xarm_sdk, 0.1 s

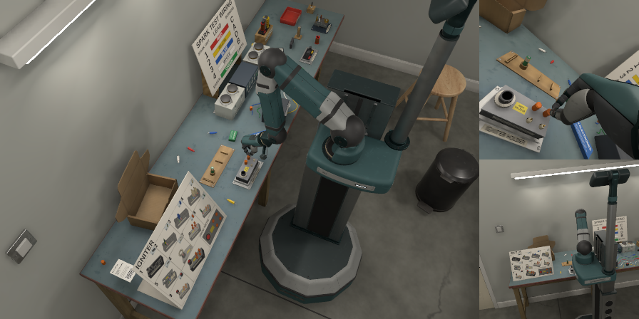R 10 -380 88, -1 -5 -100, -16 -99 5, 0, tips 15 39 123, 17 51 124, 6 44 68. Base. Camera 1027 38 1614, -52 -24 -82, -41 91 0
arm.set_servo_cartesian([10.2, -379.7, 88.0, 177.2, 0.2, -9.4])
arm.set_gripper_position(0)
arm.move_thumb(15.3, 39.3, 123.1)
arm.move_index(17.0, 50.9, 124.2)
arm.move_middle(6.3, 43.6, 68.3)
base.move(0.0, 0.0, 0.0)

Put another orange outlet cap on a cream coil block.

arm.set_servo_cartesian([10.1, -380.2, 87.9, 177.2, 0.1, -9.3])
arm.move_thumb(15.2, 38.0, 124.0)
arm.move_index(15.8, 55.8, 125.6)
arm.move_middle(6.3, 43.6, 74.2)
